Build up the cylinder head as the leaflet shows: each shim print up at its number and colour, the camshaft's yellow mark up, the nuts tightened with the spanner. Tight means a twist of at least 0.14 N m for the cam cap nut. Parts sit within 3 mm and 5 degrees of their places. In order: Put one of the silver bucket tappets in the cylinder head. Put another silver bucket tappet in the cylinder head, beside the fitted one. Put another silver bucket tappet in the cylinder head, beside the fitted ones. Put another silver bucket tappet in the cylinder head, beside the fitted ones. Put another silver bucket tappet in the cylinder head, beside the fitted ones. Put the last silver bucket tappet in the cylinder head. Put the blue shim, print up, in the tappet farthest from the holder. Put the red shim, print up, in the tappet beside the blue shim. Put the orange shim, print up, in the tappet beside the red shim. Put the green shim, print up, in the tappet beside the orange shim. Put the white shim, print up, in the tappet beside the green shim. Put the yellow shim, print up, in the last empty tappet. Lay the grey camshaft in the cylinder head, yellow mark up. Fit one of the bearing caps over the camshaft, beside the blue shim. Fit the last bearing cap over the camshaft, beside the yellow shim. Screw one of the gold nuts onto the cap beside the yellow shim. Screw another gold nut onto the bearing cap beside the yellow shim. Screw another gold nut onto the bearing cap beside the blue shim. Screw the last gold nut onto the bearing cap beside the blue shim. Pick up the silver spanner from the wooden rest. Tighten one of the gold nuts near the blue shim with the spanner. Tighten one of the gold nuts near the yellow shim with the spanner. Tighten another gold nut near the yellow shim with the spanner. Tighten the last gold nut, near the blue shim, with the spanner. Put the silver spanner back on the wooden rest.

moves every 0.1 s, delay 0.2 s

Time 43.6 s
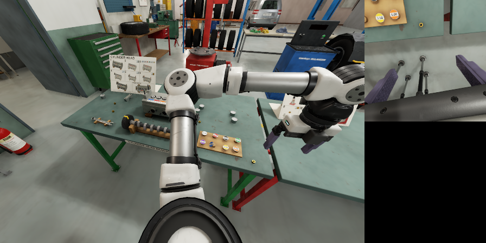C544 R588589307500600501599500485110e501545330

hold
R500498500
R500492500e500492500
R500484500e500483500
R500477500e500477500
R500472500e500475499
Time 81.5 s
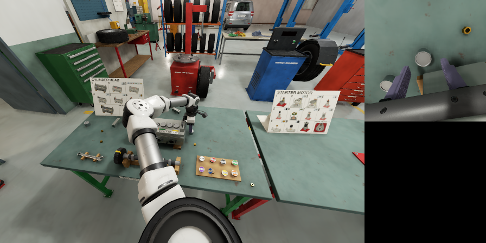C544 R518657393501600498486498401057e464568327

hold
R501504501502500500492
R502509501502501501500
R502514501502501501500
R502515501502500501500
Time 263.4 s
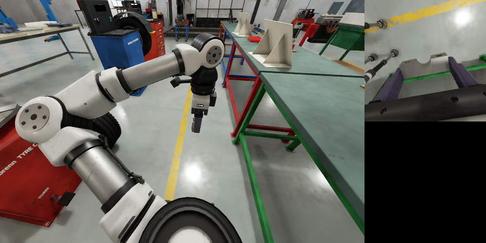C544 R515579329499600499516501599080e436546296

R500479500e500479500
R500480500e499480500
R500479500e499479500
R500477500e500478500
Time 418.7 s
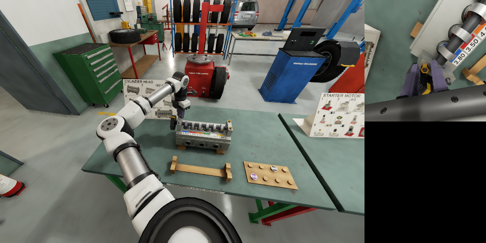C544 R500624389499600500564501423021e447577317

R496502498499496500500
hold
R498498499
hold
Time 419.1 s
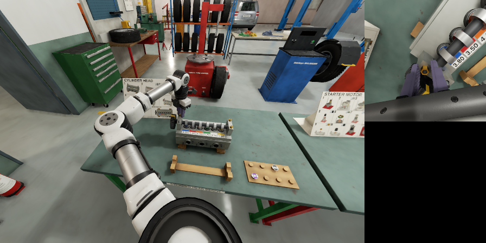C544 R500621389498600500568501427021e448560315

hold
hold
hold
hold
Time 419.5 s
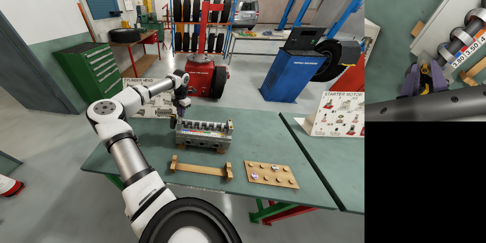C544 R500622389499600499568501427021e448561315

hold
R499500501
hold
hold
hold
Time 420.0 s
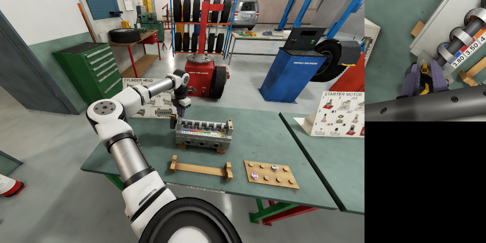C544 R500622389499600500568501427021e448561315

R500500500500500500479e505478497
hold
hold
hold
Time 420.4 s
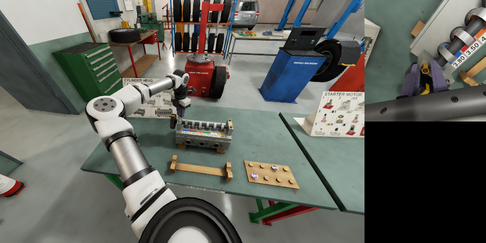C544 R500622389498600500568501427021e449555314

R500500500
hold
R501500500500510500500
R500500500500532500500
